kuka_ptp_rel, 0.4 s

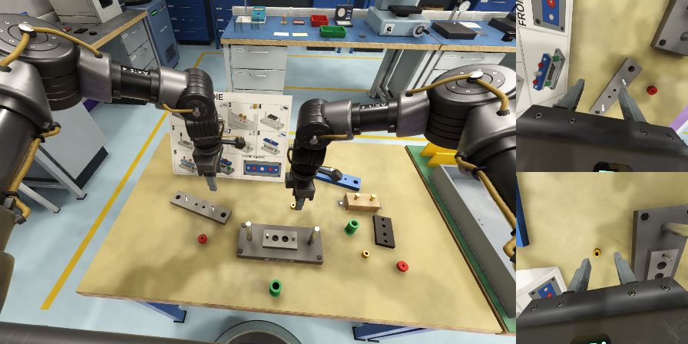R joints 95 9 -113 92 -68 4 -103, 514 -86 67, -1 -1 -100, -99 -11 1, 42. L joints 103 19 -120 95 -64 11 75, 545 170 111, 0 0 -100, -100 0 0, 62. Torso joints 787. Base. Camera 129 6 629, 66 5 -75, 8 -100 0

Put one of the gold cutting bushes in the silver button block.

R: PTP_REL {A1 -1.75, A2 -1.14, A3 -0.12, A4 -4.08, A5 0.56, A6 -0.03, A7 1.70}
L: PTP_REL {A1 -0.05, A2 0.03, A3 -0.04, A4 -0.17, A5 0.04, A6 0.06, A7 -0.18}
